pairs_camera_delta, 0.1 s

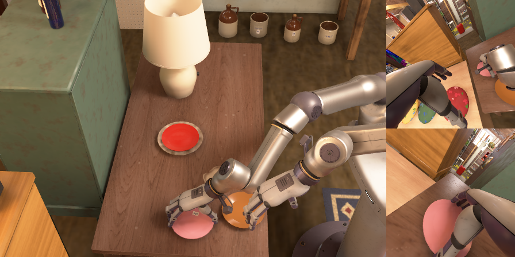R -5 298 1473, -2 71 70, -100 -1 -2, 106, tips 17 -22 130, 29 120 134, 6 120 135, -18 118 133. L 200 209 1177, 2 69 72, 97 -20 16, 106, tips 17 12 136, 28 -115 137, 6 -116 138, -18 -116 134. Camera 1286, -3 -69 -72

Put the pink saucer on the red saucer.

R: rotation rx=+0.0 ry=+0.0 rz=-0.1 thumb thumb_x=-1 thumb_y=+4 thumb_z=+1 index index_x=+0 index_y=-8 index_z=+3 middle middle_x=+0 middle_y=-4 middle_z=+1 ring ring_x=+0 ring_y=-2 ring_z=+1 | L: position x=+0 y=+0 z=+0
